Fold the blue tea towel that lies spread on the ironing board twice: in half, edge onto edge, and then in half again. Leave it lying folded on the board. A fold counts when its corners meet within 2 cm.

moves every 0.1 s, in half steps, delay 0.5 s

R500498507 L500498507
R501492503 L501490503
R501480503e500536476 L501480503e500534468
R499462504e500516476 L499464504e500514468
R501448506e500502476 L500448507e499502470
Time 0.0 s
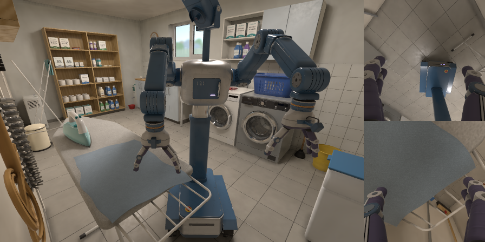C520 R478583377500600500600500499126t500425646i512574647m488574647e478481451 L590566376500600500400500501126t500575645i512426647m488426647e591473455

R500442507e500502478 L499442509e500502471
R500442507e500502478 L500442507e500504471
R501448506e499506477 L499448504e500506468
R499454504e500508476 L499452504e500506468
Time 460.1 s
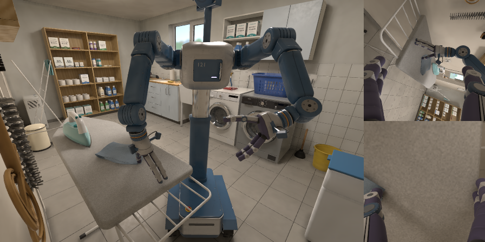C520 R467594390515598510568497426126t500419643i512590639m488589639e465477445 L543555378409541496460409499126t500576646i512426647m488426647e595474444

R488496504
R488496504
R491496503
hold
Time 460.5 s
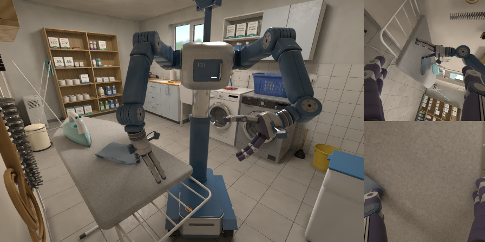C520 R465594390515598510567497426126t500419643i512590639m488589639e464477445 L543555378409541496459409499126t500576646i512426647m488426647e595474444

R497496505
hold
hold
hold
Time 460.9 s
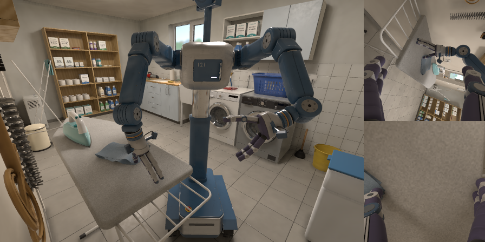C520 R463593389516598510568497426126t500419643i512590639m488589639e462477446 L543555378409541496459409499126t500576646i512426647m488426647e595474444

R498500506
R498502506
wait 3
R503500507
R508500506
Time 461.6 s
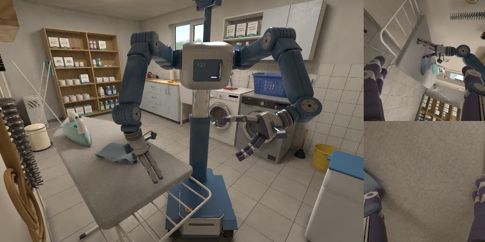C520 R463594389516598510568497426126t500419643i512590639m488589639e462478446 L543555378409541496459409499126t500576646i512426647m488426647e595474444

R512500508
R512500508
R512498508
R510498510
R511498512
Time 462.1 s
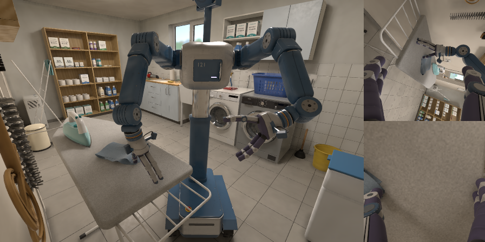C520 R464594389515598510568497426126t500419643i512590639m488589639e463478445 L543555378409541496459409499126t500576646i512426647m488426647e595474444

R509498511
R506498509
hold
hold
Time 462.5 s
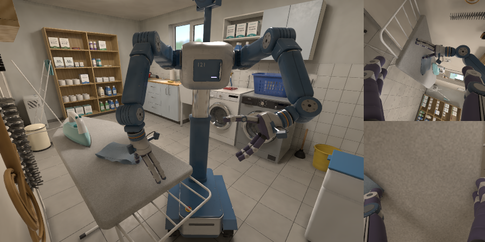C520 R466594390515598510568497427126t500418642i512590639m488589639e464477445 L543555378409541496459409499126t500576646i512426647m488426647e595474444

hold
R498488503
R495478504
R487474501
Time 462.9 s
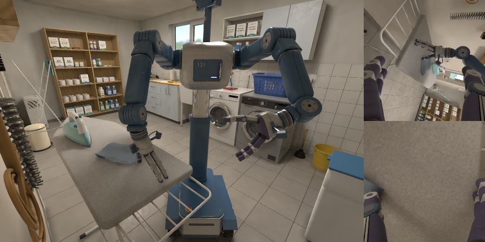C520 R468594391515598510568497427126t500418642i512590639m488589639e465476445 L543555378409541496459409499126t500576646i512426647m488426647e595474444

R479478498
R475482495
R475484495
R475486495
R476490496
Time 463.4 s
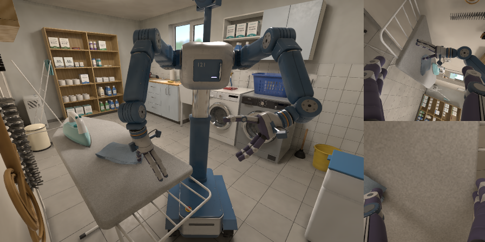C520 R467591390516598510568497426126t500419643i512590639m488589639e464474446 L543555378409541496460409499126t500576646i512426647m488426647e595474444

R483494500
hold
hold
hold
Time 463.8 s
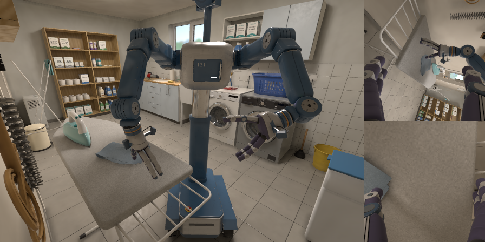C520 R462588388516598510568496426126t500419643i512590639m488589639e461474447 L543555378409541496459409499126t500576646i512426647m488426647e595474444

R500504510
R501510513
R500514514
R501514513
R501514513
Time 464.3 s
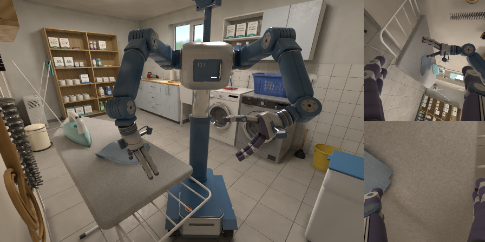C520 R460587387516598510568496426126t500419643i512590639m488589639e460475447 L543555378409541496459409499126t500576646i512426647m488426647e595474444

R500514510
R502512508
R502512508
hold
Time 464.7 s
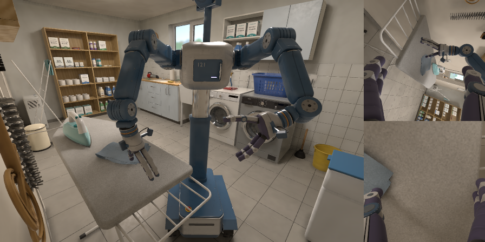C520 R460590388516598510568497426126t500419643i512590639m488589639e460476446 L543555378409541496459409499126t500576646i512426647m488426647e595474444

hold
R499502509
hold
hold
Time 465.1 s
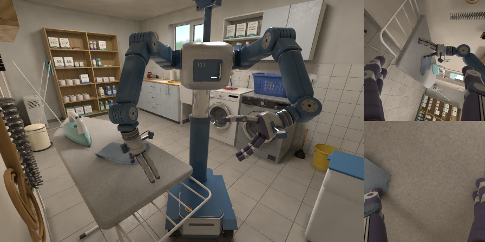C520 R461593389516598510568497426126t500419643i512590639m488589639e461478446 L543555378409541496459409499126t500576646i512426647m488426647e595474444

R502502511
R507502512
R510500514
R510500514
R510500514
R510500514
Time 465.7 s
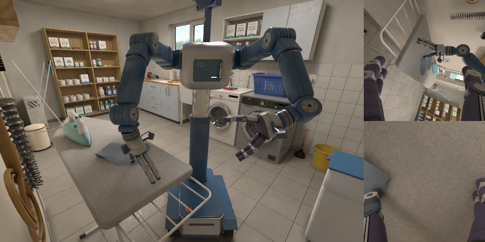C520 R461594389515598510568497427126t500419643i512590639m488589639e461478446 L543555378409541496459409499126t500576646i512426647m488426647e595474444

R510500514
R510500514
hold
hold
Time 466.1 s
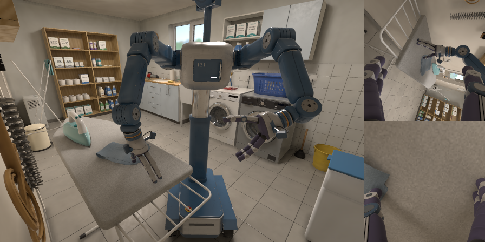C520 R463594390515598510568497427126t500418642i512590639m488589639e462477446 L543555378409541496459409499126t500576646i512426647m488426647e595474444

hold
hold
R499494504
R498486503
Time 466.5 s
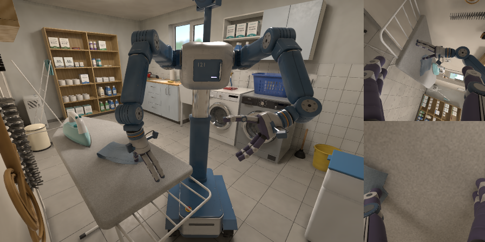C520 R465594392515598510568497427126t500418642i512590639m488589639e463475446 L543555378409541496459409499126t500576646i512426647m488426647e595474444

R494486498
R489488495
R487494494
R487496494
R492502497
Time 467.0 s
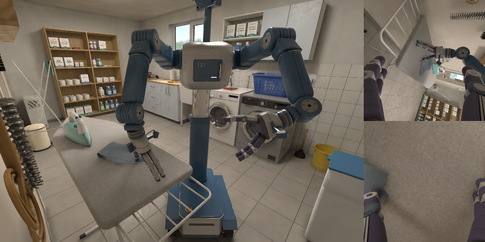C520 R465593392515598510568497427126t500419643i512590639m488589639e463475446 L543555378409541496459409499126t500576646i512426647m488426647e595474444

R494508501
R498510506
R500510507
hold
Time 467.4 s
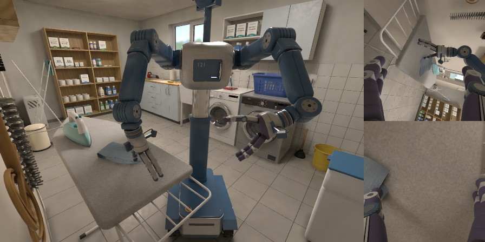C520 R463592389516598510568497426126t500419643i512590639m488589639e462476446 L543555378409541496459409499126t500576646i512426647m488426647e595474444

hold
hold
R502502508
R505500511
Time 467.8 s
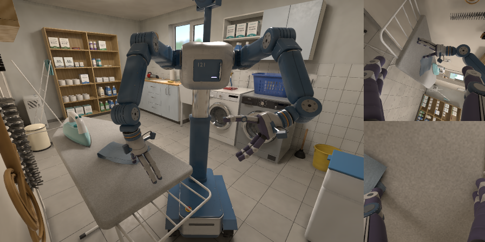C520 R462594389516598510568497426126t500419643i512590639m488589639e462478445 L543555378409541496459409499126t500576646i512426647m488426647e595474444

R507500512
R507500512
R508500510
R509500511
R509500511
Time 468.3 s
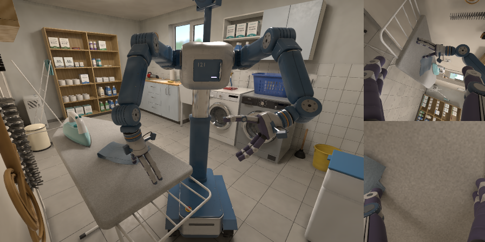C520 R463594389515598510568497427126t500418642i512590639m488589639e462478445 L543555378409541496459409499126t500576646i512426647m488426647e595474444

R508500513
hold
R503500507
hold
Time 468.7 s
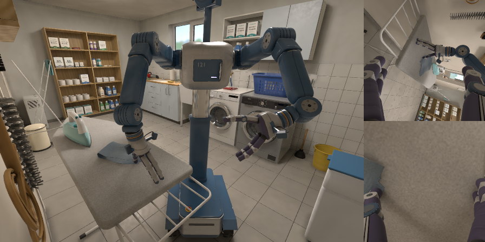C520 R464594390515598510568497427126t500418642i512590639m488589639e463477445 L543555378409541496459409499126t500576646i512426647m488426647e595474444

hold
hold
R503500509
R507500512
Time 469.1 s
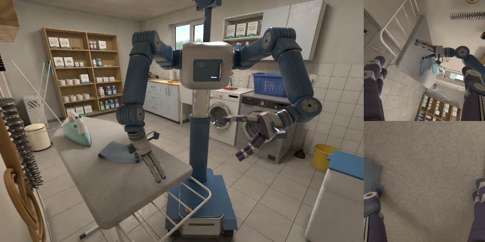C520 R465594391515598510568497427126t500418642i512590639m488589639e464477445 L543555378409541496459409499126t500576646i512426647m488426647e595474444

R509500516
R509500516
R509500516
R507500514
R505500511
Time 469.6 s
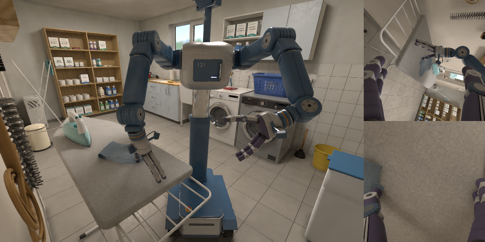C520 R466594391515598510568497427126t500417642i512590639m488589639e464476445 L543555378409541496459409499126t500576646i512426647m488426647e595474444

hold
hold
R500492507
R501482506
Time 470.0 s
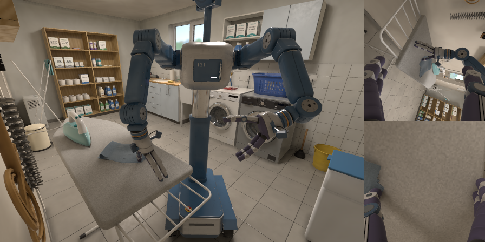C520 R468594393515598510568497427126t500418642i512590639m488589639e465475446 L543555378409541496459409499126t500576646i512426647m488426647e595474444

R499474504
R498474503
R498484503
R498492503
hold
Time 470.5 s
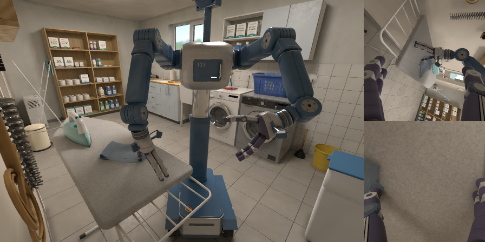C520 R468593393515598510568497427126t500419643i512590639m488589639e465473446 L543555378409541496459409499126t500576646i512426647m488426647e595474444

hold
hold
R494478505
R489464505
